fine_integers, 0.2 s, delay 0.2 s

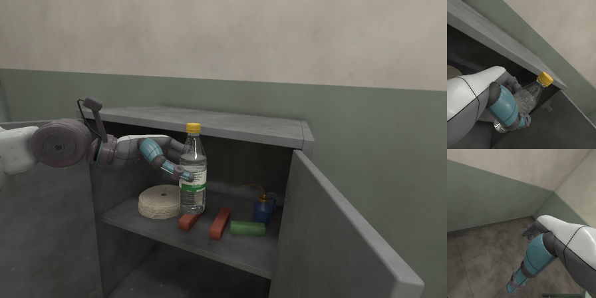R 772 20 1208, 0 0 -100, 100 0 0, 119, tips 21 -14 152, 30 130 154, 6 130 155. L 463 532 816, 82 -44 -37, -47 -88 -1, 50, tips 21 -22 153, 30 -92 154, 6 -94 154. Camera 409 96 986, 26 93 -26, 96 -25 7
77160,1960,120826,22203,22215,-1,11900,2126,-1355,15192,2995,12955,15362,573,13023,15453,46294,53206,81562,23295,-5949,15741,5004,2138,-2223,15295,2978,-9179,15440,610,-9354,15448

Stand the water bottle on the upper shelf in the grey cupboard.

77168,1939,120815,22209,22223,-3,11900,2124,-1353,15192,2996,12954,15362,572,13023,15453,53842,54409,74620,23810,-5088,16037,3507,2360,-4137,14984,2957,-7990,15238,560,-8668,15263
